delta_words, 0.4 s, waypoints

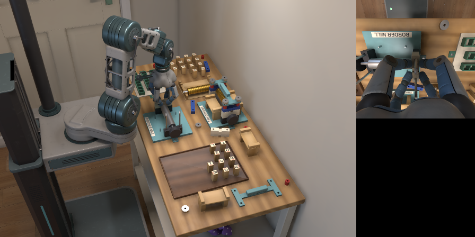R -63 1058 1272, -1 100 0, 46 0 89, 28, tips 0 -23 156, 23 0 156, 0 24 157, -23 0 157. Base. Camera 1141, 0 68 74, 100 0 0

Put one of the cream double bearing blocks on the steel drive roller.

R down 2 open 17t500491501i509500501m500509501r491500501 B500500500
